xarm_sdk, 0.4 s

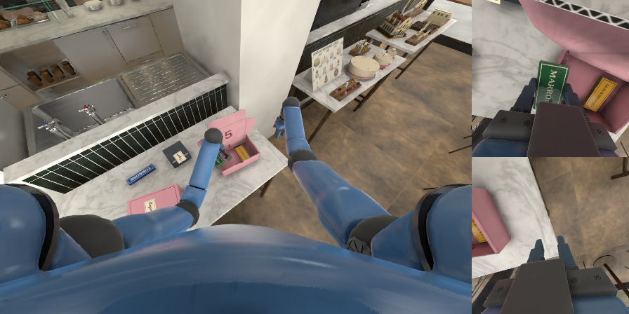R 670 -256 127, 0 0 -100, 49 -87 0, 30. L 518 115 116, 10 10 -99, 67 -74 -1, 54. Base. Head 0 60. Camera 97 0 866, 50 0 -87, 0 -100 0
right.set_servo_cartesian([669.5, -255.9, 126.6, 179.9, 0.1, 29.4])
right.set_gripper_position(270)
left.set_servo_cartesian([517.6, 115.2, 115.7, -179.5, -7.9, 42.2])
left.set_gripper_position(488)
base.move(0.0, 0.0, 0.0)
head.move(0.1, 60.3)

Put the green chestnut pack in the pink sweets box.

right.set_servo_cartesian([669.4, -256.0, 126.6, 180.0, 0.0, 29.4])
left.set_servo_cartesian([556.4, 48.6, 113.3, -179.8, -8.0, 29.6])
left.set_gripper_position(462)
head.move(-0.1, 60.2)
